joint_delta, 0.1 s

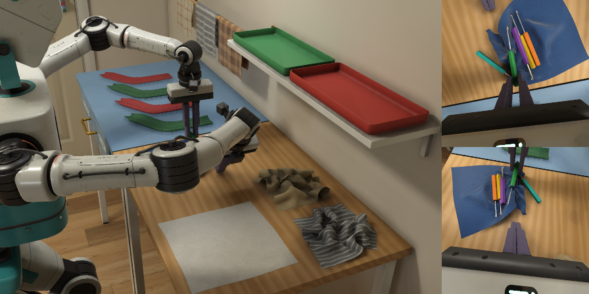R joints 97 29 -104 73 -51 59 -58, 563 -39 801, 0 58 -82, 100 0 0, 0. L joints 108 24 -108 76 -72 85 -46, 543 142 824, 0 0 -100, -100 7 0, 14. Torso joints 198. Base. Camera 96 -1138 1554, 34 80 -50, 92 -39 0

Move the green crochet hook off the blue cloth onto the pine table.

R510479508477505516507534 L500500500500500500500495 B500500500
